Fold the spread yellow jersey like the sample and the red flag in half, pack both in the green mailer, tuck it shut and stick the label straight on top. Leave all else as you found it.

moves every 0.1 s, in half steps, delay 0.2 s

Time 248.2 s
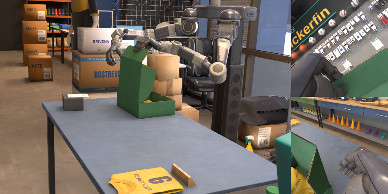C513 R464586817543579457432497427050t515514625i521580625m504579625r487580622l472581609e509553918 L492562771421550464545587521000t515465624i522449626m505450624r487451622l473446609e603586749

L506516500496500513500
L504514499497500509500
L503512497499500504500
hold
hold
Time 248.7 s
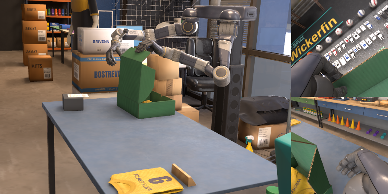C513 R464586817543579457432497427050t515514625i521580625m504579625r487580622l472581609e509553918 L493564772416539462536592516000t515464624i522450626m505449625r487450622l473447609e609591753

hold
L500508497500498503500
L500510497499498504500t503484494i498511495m500503498r501505497l501501500
L503514497499500507500
L506518497497500509500
L506520497497498511500
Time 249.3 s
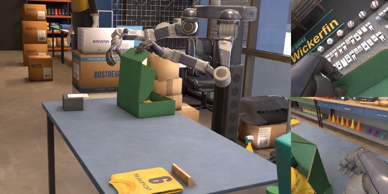C513 R464586817543579457432497427050t515514625i521580625m504579625r487580622l472581609e509553918 L494564772415537461534593515000t515463624i522450626m505449624r487450622l473447609e610592754

L506524497496498513500
L506526497494498514500
L506528497493500516500
L503528497494500514500
L501526496494500514500t503486495l499501500
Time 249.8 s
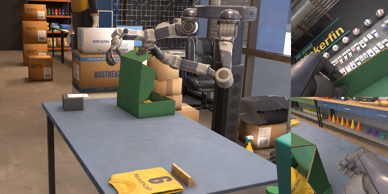C513 R464586817543579457432497427050t515514625i521580625m504579625r487580622l472581609e509553918 L495567773412524459522597510000t516463624i522450625m504449624r487450622l474447609e614594756

L501526496496500513500
L500526494496500513500
L499526496496498513500
L497524494496498513500
L497522494497500511500
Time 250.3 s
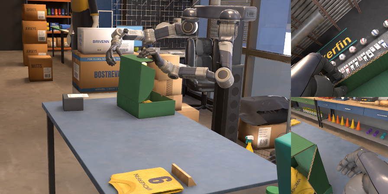C513 R464586817543579457432497427050t515514625i521580625m504579625r487580622l472581609e509553918 L496572773409509459508600503000t516463624i522450625m504449624r487450622l473448609e613594755

L496522493496500510500
L496520493496500510500
L497516494497500509500
L497512494499500504500
L497510494500498503500
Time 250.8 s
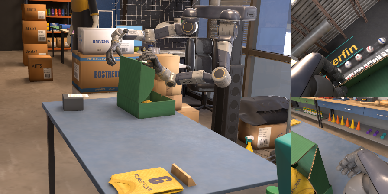C513 R464586817543579457432497427050t515514625i521580625m504579625r487580622l472581609e509553918 L495576773409496459497600498000t516463624i522450625m504449624r487450622l473448609e609593756

hold
L499506496501500499500
hold
hold
Lt503481493i498512495l500501500e501508507
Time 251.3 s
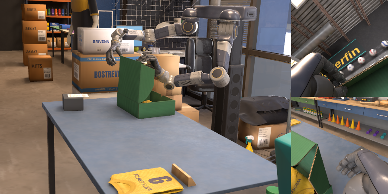C513 R464586817543579457432497427050t515514625i521580625m504579625r487580622l472581609e509553918 L495577772409492459493600497000t516464624i522450625m504449624r487450622l473448609e607593756

Lt505469486i497519491m500507497r502506497e513520524
Lt506465482i497521489m500508496r502507497l500502499e520528539
Lt506464481i497522488m500509495e521530547
Lr501506497e520530548
Li498522489e517528548
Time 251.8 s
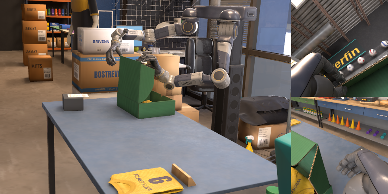C513 R464586817543579457432497427050t515514625i521580625m504579625r487580622l472581609e509553918 L495577772409492459493600497000t516463624i521450625m504450624r488450621l473449609e610597761

Lm503509496e514524551
Lt505469486i499519491m503508496r501505497e512520548
L501506496504500496500t502487496i499508497m501503499r500502499
L503502497504500493500t499501500i499500500m497500500r501500500
L504496499506498489500t500502500i500499500m498498500r500499500l500498500
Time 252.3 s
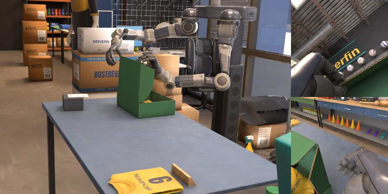C513 R464586817543579457432497427050t515514625i521580625m504579625r487580622l472581609e509553918 L495577772409492459493600496000t515462624i520450626m505449624r488450621l473450608e616604775

L506490500508498486500t500503500i500495501m499497500r500497500l500496500
L506486500508498486500t500504499i500494500m499496499r500496500l499495500
L506484500508500486500t500509500i500489498m499489500r500488500l499486501
L504482499507500484500t500516500i500476497m499482501r500480500l499480501
L504482499507500484500t500522501i501465495m501478501r499475500l500474501
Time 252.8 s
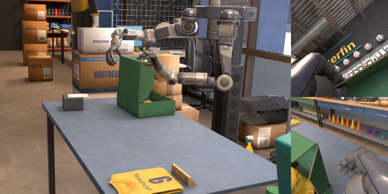C513 R464586817543579457432497427050t515514625i521580625m504579625r487580622l472581609e509553918 L495575773409503458503600501005t515466624i520447626m502446624r488446622l473447608e619606779

L504482499508500486500t500521500i501465494m502478501r499475500l500476500
L504482499507500487500t500513500i501484500r500484500l501484499
L503482497506498486500i500500503m501491500l501493499
L501480499506498486500m501496500l501498500
L503480500507500487500i500505502
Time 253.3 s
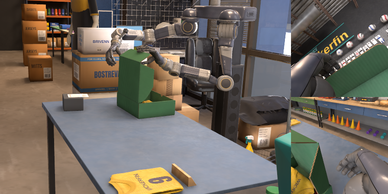C513 R464586817543579457432497427050t515514625i521580625m504579625r487580622l472581609e509553918 L496571773411519459517598508065t515492625i521406622m503417626r487415622l472414609e621607786

L503482500507500487500l500499500
L503484500506500489500e487498499
L503488500503500491500e490498501
L513488504503502491500
L528482506503502491500
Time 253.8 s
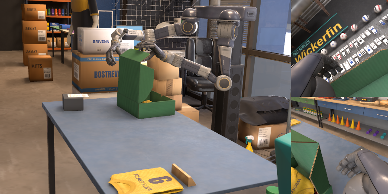C513 R464586817543579457432497427050t515514625i521580625m504579625r487580622l472581609e509553918 L496566773414532460529595514065t515493625i521413626m504413626r487413622l473411609e619607786

L547476507506500489500
L557472505508500486500
L555478493510504482500
L547490476515508479500
L541498459518514479500
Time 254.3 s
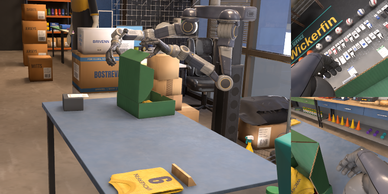C513 R464586817543579457432497427050t515514625i521580625m504579625r487580622l472581609e509553918 L504561774417543463539590518065t515493625i521413626m504413626r487413622l473411609e622607791

L538502447518516479500
L538506439520516480500
L539508435520516480500e505486432
L538508433520518480500e509480417
L534510435520518480500e512474414
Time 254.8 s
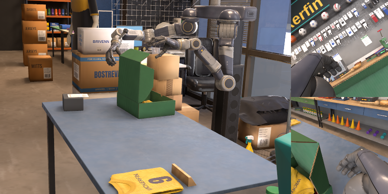C513 R464586817543579457432497427050t515514625i521580625m504579625r487580622l472581609e509553918 L516561763425563481558577526065t515493625i521413626m504413626r487413622l473411609e622607785

L528510438521516479500
L524510439521516479500
L517510438521516482500
L511512435521516482500
L508514435520516480500
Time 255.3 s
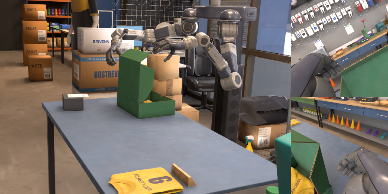C513 R464586817543579457432497427050t515514625i521580625m504579625r487580622l472581609e509553918 L524565745438579505576558528065t515493625i521413626m504413626r487413622l473411609e625599762

L504514436520516480500
L497518443520516480500
L490520451520516480500
L481522462520514480500
L474526472520514480500
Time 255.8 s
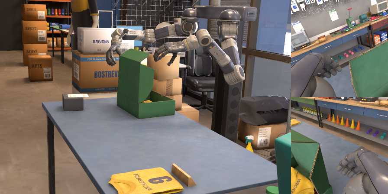C513 R464586816543579457432497427050t515514625i521580625m504579625r487580622l472581609e509553918 L526571727459585532591534523065t515493625i521413626m504413626r487413622l473411609e622584743

L467532479520514480500e456452468
L459538482520514480500e446450472
L456540485515514482500
L458538489513512484500
L465532493511508489500
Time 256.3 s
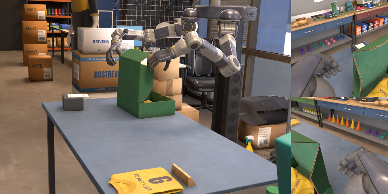C513 R464586817543579457432497427050t515514625i521580625m504579625r487580622l472581609e509553918 L519578721480583552598514515065t515493625i521413626m504413626r487413622l473411609e612573736

L473522499508506491500
L486512500
hold
hold
hold
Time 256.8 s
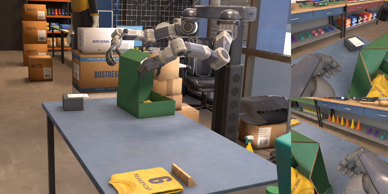C513 R464586817543579457432497427050t515514625i521580625m504579625r487580622l472581609e509553918 L510586719493579560600503508065t515493625i521413626m504413626r487413622l473411609e599565734

hold
R501498496t500499500m500501500r500501500l500501500 L499498504t500496500i500504500m500505500r500504500l500503500
R500496489500498500500 L496496510l500503500
R500494483 L490494516t500496500i500504500m500505500r500504500l499502500
R500494477500498500500 L487494518501500499500t500496500i500504500m500503500r500504500l499498499
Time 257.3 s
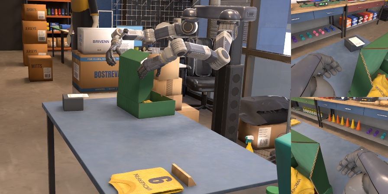C513 R464586816543579457432497427050t515514625i521580625m504580625r487580622l472582609e509553917 L510586720493580560600503508062t515492625i521415626m504416626r487414622l473414610e599565734

R503496475 L489494520t500491499i500504499m500503499l499500498
R504496476500498500500 L490494521500498500500t500498500i500502500m500501500l499495498
R507496476 L489496523t500493500i500504500m500502500l499500498
R508496474500498500500 L489496523t500503500i500499500m500499500
R508496477500498500500 L492496523501500499500i500499500
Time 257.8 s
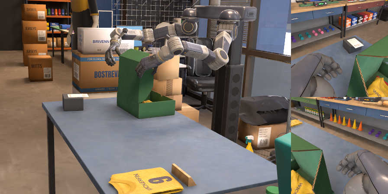C513 R464585809544579458433498425051t515514625i521580625m504580625r487581622l472582609e507552911 L506585724493579560600503509050t515485624i521420625m504420625r487419622l473415610e598566736

R511498477500498500500 L492498523m500499500
R513498479e494492483 L493498524
R515498479 L493498524
R517498480 L493498524e499502501
R518498479 L494500525e499502501
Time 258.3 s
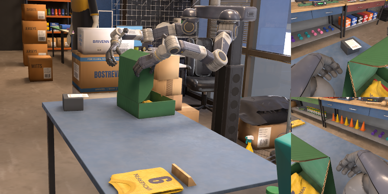C513 R466584802545579459434498425051t515514625i521580625m504580625r487581622l472582609e506551907 L503584730493579561600502509053t515487624i521419625m504420625r487419622l472417609e597568737

R517498480 L493500524t501499500
R517500480 L493500524
R513500484t502501500 L496498518
R510500490 L497498514
R507500496500500500500 Lt501498501
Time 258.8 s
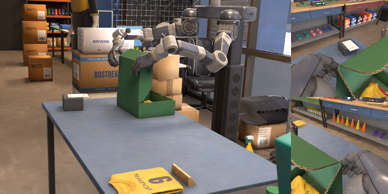C513 R470584796545579459435498424052t514513624i521580625m504580625r487581622l472582609e505550904 L501584736493579561600502509053t514487624i521419625m504420625r487419622l472417609e597569738

R504498499
Lt502498501
Rt502501500
R504500501 L503500503
R507500504 L506500506499500501500t502499500
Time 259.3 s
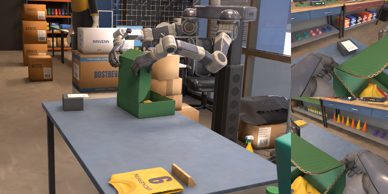C513 R471584795545579459435498424052t514513624i521580625m504580625r487581622l472582609e505550904 L500584737493579561600502509052t514487625i521419625m504420625r487419622l472417609e597569738

R513500507500500503500 L511500508497500503500
R516502507499500504500t503501500 L516502510t501499499
R517502508497500506500 L516502510499500504500
R518504510497500506500 L517504511496500507500
R518506510496500507500t502501500 L520506511496500507500
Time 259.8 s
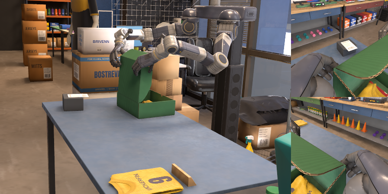C513 R473585796544580459435497424052t514513624i521580625m504580625r487581622l472582609e505551906 L502585738492580560600503509052t515486625i521419625m504420625r487419622l472417609e599572738

R520508511496500507500e507508521 L523508511496500507500
R521510513496500507500e507504524 L521510513497500509500
R523510511494500509500e509510523 L521510513497500509500
R523510511494500509500e510514521 L521510513494500509500t501500500
R523510511497500509500e511514520 L521512513494500509500
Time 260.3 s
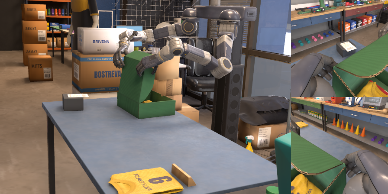C513 R478587799538581456436489424051t516514624i521580625m504580625r487581622l472582609e508553914 L507587741486581557599511508052t515486624i521419625m504420625r487419622l472417609e607580742

R523512511497500509500e511514520 L520512511497500509500t501501500i500501500
R518510510496500507500t501500500i499500500e509512514 L518510510497500509500
R516508507497500506500t500499500 L516508510496500507500
R511506506497500506500 L510506507t501500501
R509504503 L507504504499500501500
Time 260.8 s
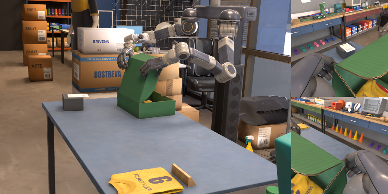C513 R482590801532582453437482425052t516514624i521581625m504580625r487581622l472582609e510556919 L512590743480582554598519508053t515487624i521419625m504420625r487419622l472417609e612585745

R506502503 L504502504i500502500
Rt500501500
hold
Ri501499500
L503500503t501499500
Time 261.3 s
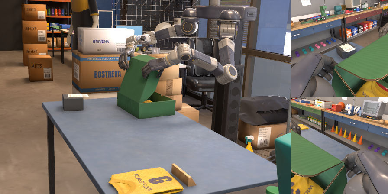C513 R484591802530582452437479425053t515513624i521581625m504580625r487581622l472582609e512557920 L513591744478582553598521507053t515488625i521420625m504420625r487419622l472417609e614587747

R503502503499500501500 L506502503499500501500
R507504504 L509504503
R513506507497502506500 L511506506499500504500t501499500
R516508510496502507500 L516510510497500509500
R518512510496500507500t500501501 L520512511496500510500t501498499
R521516510496500510500i499499500 L521514513494500509500e523520523
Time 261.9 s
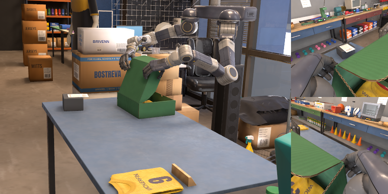C513 R485592803528582450437476426052t515513624i522581625m504580625r487581622l472582609e512558922 L515592745476582552597523507053t515487625i521419625m504420625r487419622l472417609e615588748

R523516511494500511500 L521518513494500509500e524522527
R523518511493500510500t501502500 L523518511494500511500e521524532
R523520511493500510500i500498500 L521520513494500511500i499503500
R523520511494500511500 L520522511496500510500
R521520510496500510500e517516514 L520522511496500510500
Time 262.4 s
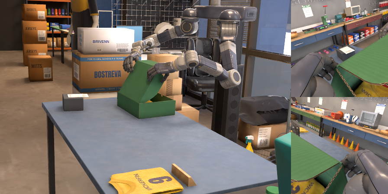C513 R490597805520582446440467427052t514513625i521581625m504580625r487581622l472582609e517563927 L520597747468582548594534506053t515487624i521419625m504420625r487419622l472417609e621595756

R520522508496500510500e517516511 L520522511493500510500
R520524508494500511500t502501499 L518522510493500510500t501498501
R520524508494500511500 L518524510496500510500
R517524508496500510500 L517524508496500510500
R516524507496500510500 L516526507494500509500i500503499
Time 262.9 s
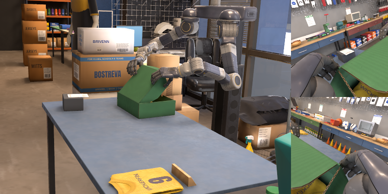C513 R495603808511580442444457429052t514513624i521581625m504580625r487581622l472582609e523569931 L525603750459581543590543504053t515487624i521419625m504420625r487419622l472417609e626601768

R516524507494500511500t502502500 L514526508493500510500
R514526508494500511500 L514526508494500511500
R511524506494500509500t503502500 L513526507496500510500i500503500
R510524504496500507500 L511524506496500507500
R510522504497500509500 L510522504496500507500
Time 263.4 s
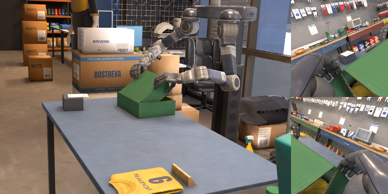C513 R499611810503578437450447432052t515513624i521580625m504580625r487581622l472582609e529573934 L529611752450578539584554501052t514487625i521420625m504419625r487419622l472417609e627606782

R509518503497500509500t502502501 L507520504496500507500i500502501
R506514503497500506500 L506516503497500506500t502498499
R506512503497500503500t502503501 L506512503499500504500
Rt502503500 L504508501499500501500
R503502500499500501500
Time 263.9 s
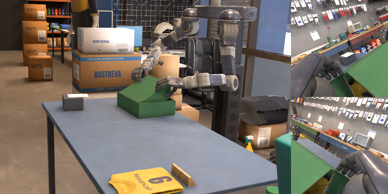C513 R500615811498576435453442434052t515513625i521580625m504580625r487581622l472582609e529572935 L530615752445575536581559499052t515487624i521420626m504419625r487419622l472417609e627607787

Lt502498500
Li500501500
R500496500t502499500i500503500m500503500r500503500l500504500
R497492506503504500500m500504500 Lm500501500
R493486513506506500500t502499500i500504500m500503500 Li500501499
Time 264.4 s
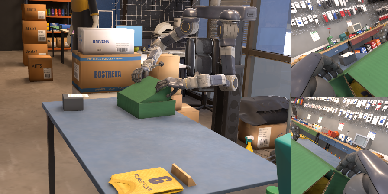C513 R500616811497575434454441434053t515513625i521580625m504581625r487581622l472583609e528571935 L530616752445575536581559499052t515486624i521420626m504419625r487419622l472417609e627607788

R494476517507508499500t501499500i500502500m500501500
R494470517510510499500
R496464516513514496500t499499500 Lt502499501m499501500
R499462513516516496500t498499500 Li499502500
R500464511516516499500
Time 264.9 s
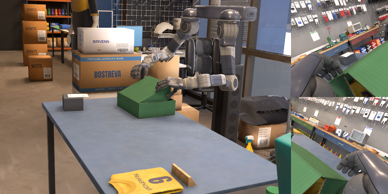C513 R499610814494580440448446434057t517511625i521584625m504584625r487584622l472586609e544586935 L530616752445576536581559499052t515486624i521420625m504419625r487419622l472417609e627607788

R503468508516518499500 Lm500502499
R507472504516518496500
R510476501516516496500
R521480496516516499500 Li500501501
R534482489516516499500
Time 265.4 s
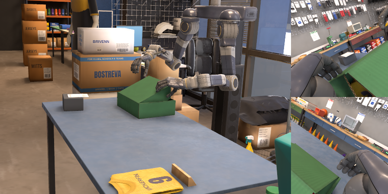C513 R499602817488588454435458436058t515511625i521584625m504584625r487584622l472586609e555599922 L530616752445576536581559499052t515486625i521420625m503420625r487419622l472417609e627607788

R547484479517516497500 Lt501500499m501501500
R556486471517516497500
R558488467514516497500 Lm501501501
R555490464514516497500
R549494459514516497500 Lt501499500i500501499
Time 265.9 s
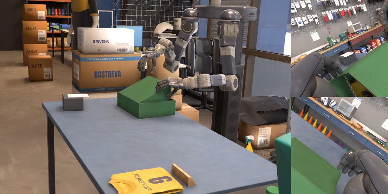C513 R510597812485594469425469442058t515511625i521584625m504584625r487584622l472586609e551601909 L530616752445576536581559499052t515487624i521420626m504420625r487419622l472417609e627607788

R544500453514514497500
R541506445513512499500e449468415 Lm499501500
R539510440510512499500e463468413
R538516442510512499500 Lt501498501
R535522447511510497500
